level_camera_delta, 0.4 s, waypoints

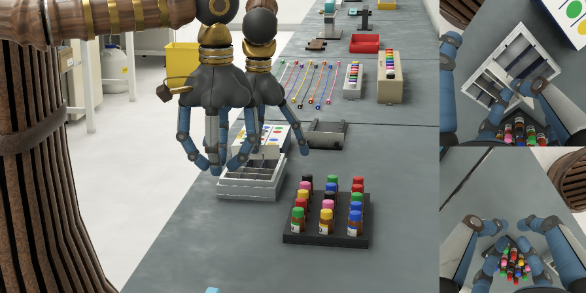R -12 432 1242, 0 100 0, 14 0 99, 29, tips 0 -24 179, 24 0 179, 0 24 178, -24 0 178. L 73 533 1643, -4 100 1, 21 0 98, 0, tips 0 7 178, 116 0 177, 0 -8 178, -116 0 177. Camera 625, -1 31 95, 100 2 0

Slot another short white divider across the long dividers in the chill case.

R500500499500500500499i500500500m500500500r500500500 L499512502495499500500t500478485i501500500m500531476r499500499
